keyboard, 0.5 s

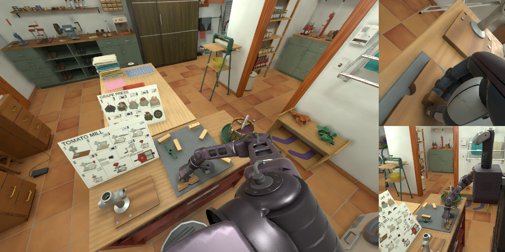R -18 730 261, 0 100 0, -88 0 -47, 8, tips 12 27 104, 20 48 106, 4 48 105, -8 34 48, -18 35 44. Base. Camera 1613, 0 74 68, 100 0 0

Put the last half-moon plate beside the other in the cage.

> d4 r23 w1 e2 x8 ring -1 1 -1 little 0 1 -1
